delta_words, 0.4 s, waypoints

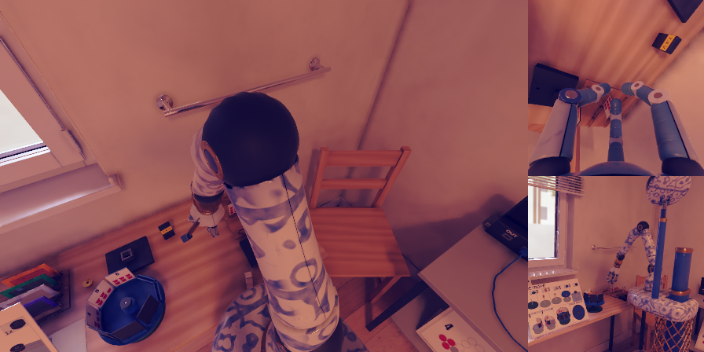R -176 649 422, -20 95 24, -50 -31 81, 19, tips 0 -18 146, 15 9 147, -15 9 146. Base. Head -29 46. Camera 1548, 0 72 69, 100 0 0

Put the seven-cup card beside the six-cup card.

R right 139 down 15 away 91 tipnear 3 cw 2 tipright 8t500500500i500500500m500500500 B500500500
